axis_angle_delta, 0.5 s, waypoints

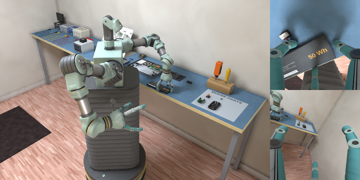R 177 -487 1099, 88 47 -8, 47 -88 -4, 142, tips 0 -82 147, 71 41 147, -71 41 147. L 434 155 835, 0 0 -100, 70 -71 0, 102, tips 0 59 147, 51 -29 147, -51 -30 146. Base. Camera 137 -1358 1788, 3 84 -53, 100 -4 -1

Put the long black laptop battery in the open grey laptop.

right position: 0.0 0.0 0.0
left position: 0.0 0.0 0.0; gripper: 7.1; thumb: 0.0 -0.9 0.0; index: -1.4 0.8 -0.1; middle: 1.1 0.7 0.0
base: 0.0 0.0 0.0
